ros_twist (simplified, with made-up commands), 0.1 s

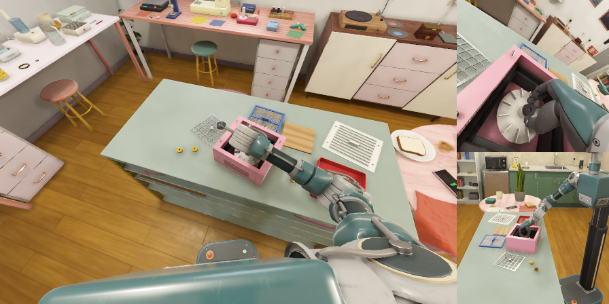R 506 -135 69, 1 1 -100, 76 -65 0, 25, tips 14 23 124, 24 64 126, 6 63 125, -10 42 56, -22 42 51. Base. Head -5 58. Camera 121 -9 667, 53 -4 -85, -9 -100 0

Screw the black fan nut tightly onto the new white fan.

twist: {linear: {x: 0.003, y: 0.004, z: 0.002}, angular: {x: 0.06, y: -0.05, z: 1.99}}
gripper: {position: 0.033}
thumb: {thumb_x: 0.000, thumb_y: -0.024, thumb_z: 0.000}
index: {index_x: 0.000, index_y: 0.038, index_z: 0.000}
middle: {middle_x: 0.000, middle_y: 0.037, middle_z: 0.001}
ring: {ring_x: 0.002, ring_y: 0.004, ring_z: 0.011}
little: {little_x: -0.004, little_y: 0.000, little_z: 0.011}
cmd_vel: {linear: {x: 0.000, y: 0.000}, angular: {z: 0.00}}
head: {pan: 0.00, tilt: 0.00}
